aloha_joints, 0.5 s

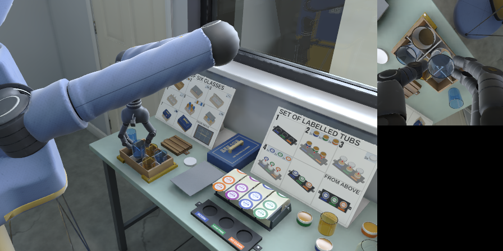R joints 109 19 -110 134 -69 3 57, 496 -2 124, 1 0 -100, -82 57 -1, 47, tips 0 -35 176, 15 34 178, -15 34 178. Torso joints 652. Base. Camera 37 -1097 931, 46 71 -53, 84 -55 -1
[1.898, 0.332, -1.915, 2.333, -1.200, 0.058, 1.000, 0.31, 0.000, -0.035, 0.176, 0.015, 0.034, 0.178, -0.015, 0.034, 0.178, 0.652, 0.000, 0.000, 0.000]

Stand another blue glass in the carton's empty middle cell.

[1.874, 0.328, -1.929, 2.327, -1.198, 0.029, 0.995, 0.21, 0.000, -0.026, 0.174, 0.015, 0.027, 0.176, -0.015, 0.027, 0.176, 0.652, 0.000, 0.000, 0.000]
